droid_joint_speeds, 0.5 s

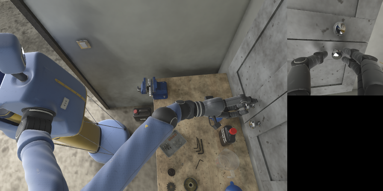R joints 126 42 -119 103 -28 -40 -48, 1049 -211 677, 99 7 -15, -15 -2 -99, 44, tips 0 -34 177, 15 33 178, -15 33 178. Torso joints 866. Camera 728 -470 1341, -11 45 -89, 99 -2 -13

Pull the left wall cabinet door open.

[0.00, 0.00, 0.00, 0.00, 0.00, 0.00, 0.00, 0.93, 0.000, 0.032, -0.008, 0.000, -0.028, -0.006, 0.000, -0.025, -0.004, 0.000]
